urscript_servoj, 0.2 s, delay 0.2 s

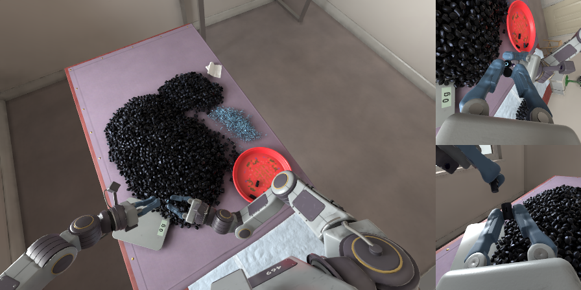R joints 43 12 57 91 -67 16 30, 317 99 933, 67 74 5, 72 -67 16, 12. L joints 106 67 42 119 10 -21 109, 334 146 977, 13 -81 -57, -60 -52 61, 11. Torso joints 554. Base. Camera 213 -22 1572, 35 -15 -93, -39 -92 0
servoj([0.7475, 0.2023, 0.9884, 1.5946, -1.1653, 0.2792, 0.5225]) # right
rq_move(211) # right
servoj([1.8452, 1.1631, 0.7275, 2.0847, 0.1792, -0.3601, 1.8944]) # left
rq_move(215) # left
set_torso([0.554])
set_base([0.000, 0.000, 0.0000])

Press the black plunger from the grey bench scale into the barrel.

servoj([0.7476, 0.2026, 0.9881, 1.5942, -1.1648, 0.2785, 0.5234]) # right
rq_move(255) # right
servoj([1.7979, 1.1432, 0.7599, 2.0784, 0.1599, -0.3505, 1.9040]) # left
rq_move(254) # left
